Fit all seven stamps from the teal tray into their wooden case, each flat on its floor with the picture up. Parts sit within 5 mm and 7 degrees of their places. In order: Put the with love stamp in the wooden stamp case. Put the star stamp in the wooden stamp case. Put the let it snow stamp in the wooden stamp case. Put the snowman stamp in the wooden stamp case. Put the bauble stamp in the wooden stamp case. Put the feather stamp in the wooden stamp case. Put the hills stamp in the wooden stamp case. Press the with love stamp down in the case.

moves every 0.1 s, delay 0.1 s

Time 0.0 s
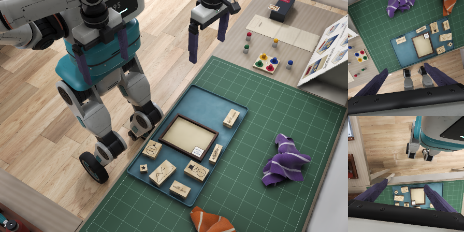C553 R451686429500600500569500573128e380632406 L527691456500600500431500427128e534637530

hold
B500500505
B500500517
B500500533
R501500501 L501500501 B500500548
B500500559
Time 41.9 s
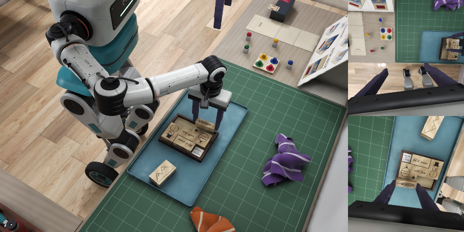C553 R529748425500600500411500547070e460675394 L543691501500600500465500406128e521638571

hold
hold
R502508500500501500500
R503515499500502500500
R502513498
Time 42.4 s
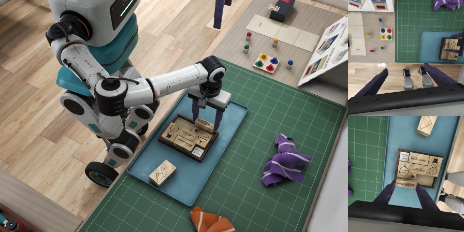C553 R529750425500600500414500550070e460676395 L543691501500600500465500406128e521638571

R499508497
R499506498
R500506499
R501506499
R501505499500500500510
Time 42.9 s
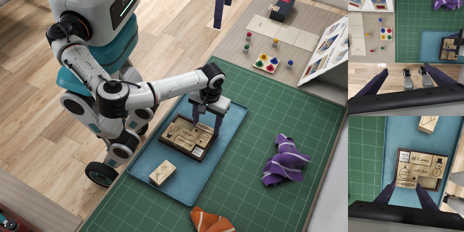C553 R529755424500600500414500551070e460679394 L543691501500600500465500406128e521638571

R501503499500500500508
hold
hold
hold
hold
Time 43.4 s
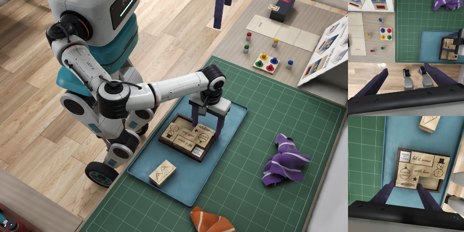C553 R529757424500600500414500551080e461679395 L543691501500600500465500406128e521638571

hold
hold
R500489500
R498479499500500500485
R492479492500501500500
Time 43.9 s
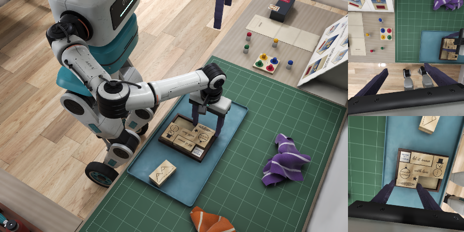C553 R529753424500600500414500551068e461678395 L543691501500600500465500406128e521638571

R485485483500502500500
R477491474500504501500
R471495467500504501500
R466497462500505500500
R464499459500505500500
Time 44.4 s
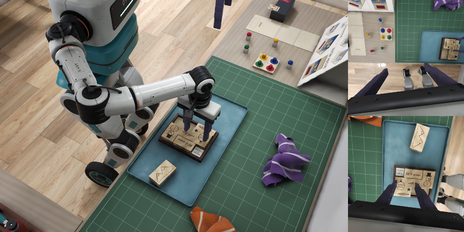C553 R516747409500600500418500557063e444676385 L543691501500600500465500406128e521638571

R463500458500505500500
R463501459500505501500
R465502462500505501500
R469504465500505501500
R475507472500504500500
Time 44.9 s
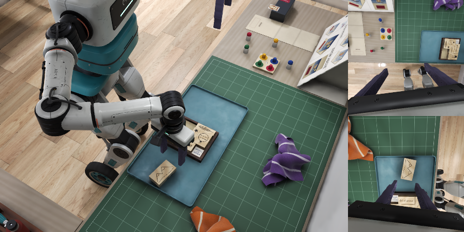C553 R498748389500600500423500564063e425678380 L543691501500600500465500406128e521638571

R481509479
R490506489499501501500
hold
hold
R500500500
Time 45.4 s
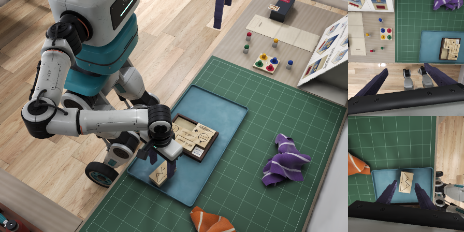C553 R491750381500600500425500566063e416680380 L543691501500600500465500406128e521638571

R500502500
R501509500e500499500
R501515501e501500500
R501514501500501500500e500502500
R501509500e500502500
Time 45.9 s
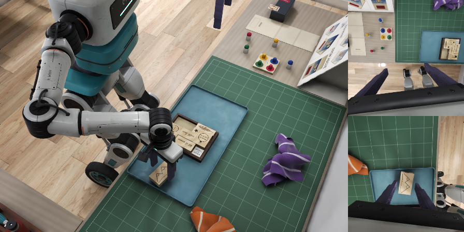C553 R491755382500600500425500567063e417680380 L543691501500600500465500406128e521637571

R500504500
R500502500
hold
R500501500
R500500500500500500470
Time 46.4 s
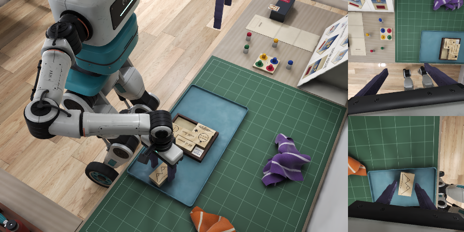C553 R492757382500600500426500567063e417680380 L543691501500600500465500406128e521638571

hold
hold
R500500500
hold
hold
R500486500
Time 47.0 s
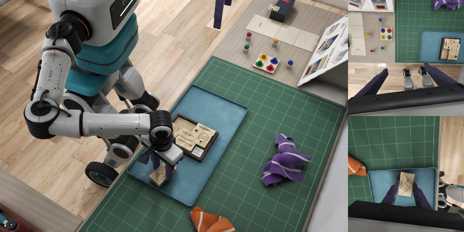C553 R491757382500600500426500567046e417680380 L543691501500600500465500406128e521638571

R501473502500498500500
R503471510500490500500
R507477520500480500500
R511486530500470500500
R515493538500462500500
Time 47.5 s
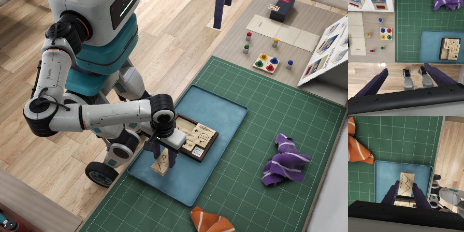C553 R494745388500600500413501549046e418678380 L543691501500600500465500406128e521638571

R517497544500455501500e525493503
R518498548501452500500e529492505
R518499550501451500500
R518501549500451500500
R517503546500454500500
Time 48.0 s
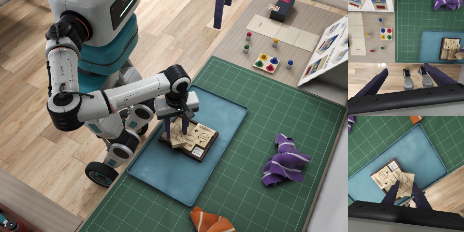C553 R503744413500600499407499464046e433675382 L543691501500600500465500406128e521638571

R516504541501458500500
R513508533501466500500
R509510524501476499500
R504507513501487499500
hold
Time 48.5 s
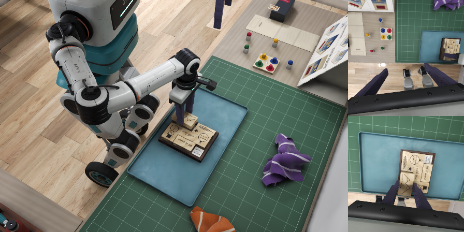C553 R510747432500600500447500415046e449676388 L543691501500600500465500406128e521638571

hold
hold
R501508500
R501515500e502501501
R501513498e502501501
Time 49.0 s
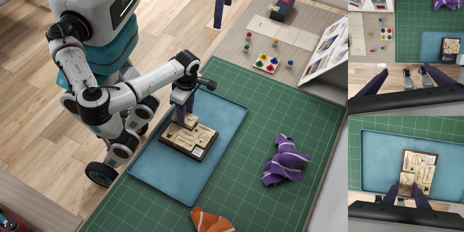C553 R510750432500600500448500414046e449677388 L543691501500600500465500406128e521638571

R501507495
R500506496
R500506498500500500510
R501504499500500500508
hold
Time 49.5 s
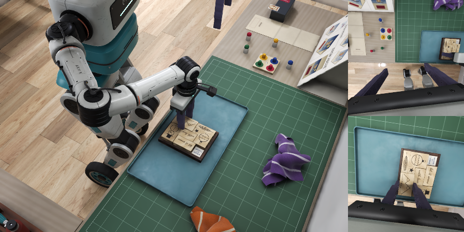C553 R511754430500600500448500414046e449678388 L543691501500600500465500406128e521638571

R500500500
hold
hold
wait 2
R500488500
R499470501500500500540
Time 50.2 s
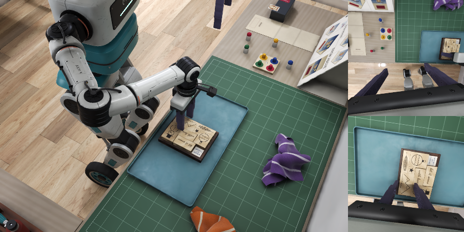C553 R511754430500600500448500414054e449678388 L543691501500600500465500406128e521637571

R491437503500500500540
R482416505500500500540
R474440507499500501540
R469480508499500501540
R472499507
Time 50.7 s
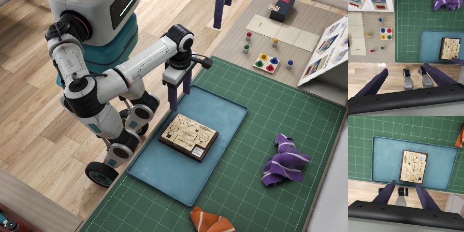C553 R504725433501600500448500414083e444667387 L543691501500600500465500406128e521637571

R478500505e487498496
R488500504e493497498
hold
hold
hold
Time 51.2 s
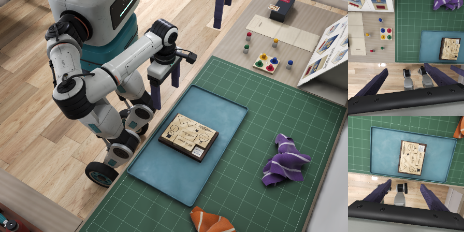C553 R494724435501600499448500415102e439667385 L543691501500600500465500406128e521638571

hold
hold
hold
hold
hold
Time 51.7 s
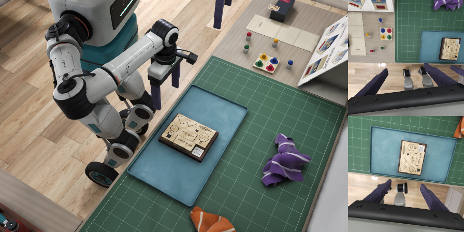C553 R494724435500600500448500415102e439667385 L543691501500600500465500406128e521638571

hold
hold
hold
hold
hold
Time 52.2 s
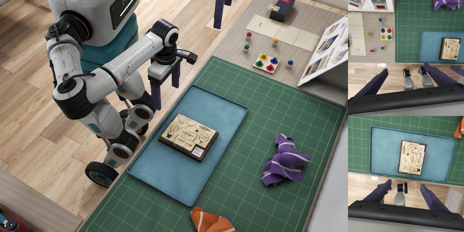C553 R494724435500600500448500415102e439667385 L543691501500600500465500406128e521638571

done
